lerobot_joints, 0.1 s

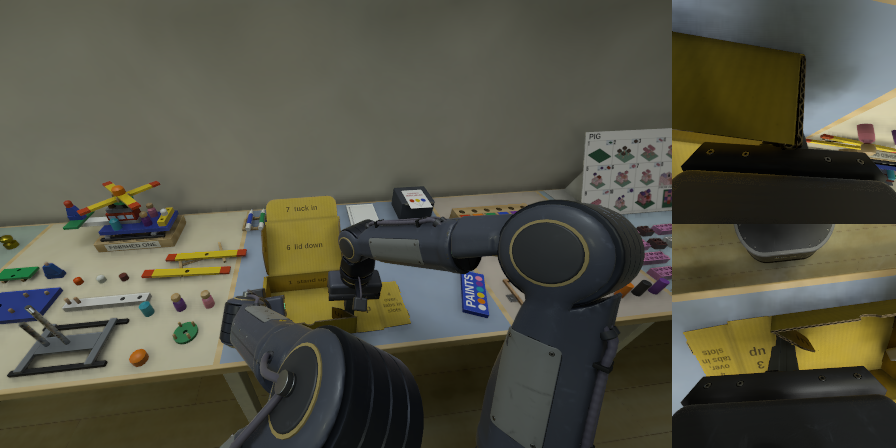R joints -17 31 3 100 -20 56 33, 445 -86 40, 0 8 -100, 1 100 8, 0. L joints -75 64 -78 125 -68 -28 105, 496 113 27, 68 -1 -74, -5 100 -6, 11. Torso joints 347. Base. Camera 56 -11 613, 78 -9 -61, -11 -99 0
{"right_j1.pos": -17.2, "right_j2.pos": 31.1, "right_j3.pos": 2.9, "right_j4.pos": 100.2, "right_j5.pos": -19.6, "right_j6.pos": 55.9, "right_j7.pos": 32.6, "right_grip.pos": 0, "left_j1.pos": -75.4, "left_j2.pos": 64.0, "left_j3.pos": -77.8, "left_j4.pos": 124.8, "left_j5.pos": -67.9, "left_j6.pos": -27.7, "left_j7.pos": 105.0, "left_grip.pos": 10, "t1.pos": 346.7, "forward.pos": 0.0, "left.pos": 0.0, "turn_left.pos": 0.0}

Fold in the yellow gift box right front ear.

{"right_j1.pos": -21.2, "right_j2.pos": 31.9, "right_j3.pos": 3.2, "right_j4.pos": 101.1, "right_j5.pos": -19.8, "right_j6.pos": 55.7, "right_j7.pos": 37.3, "right_grip.pos": 0, "left_j1.pos": -75.9, "left_j2.pos": 69.9, "left_j3.pos": -77.8, "left_j4.pos": 126.7, "left_j5.pos": -59.5, "left_j6.pos": -31.8, "left_j7.pos": 97.5, "left_grip.pos": 9, "t1.pos": 345.4, "forward.pos": -0.1, "left.pos": 0.1, "turn_left.pos": 0.0}
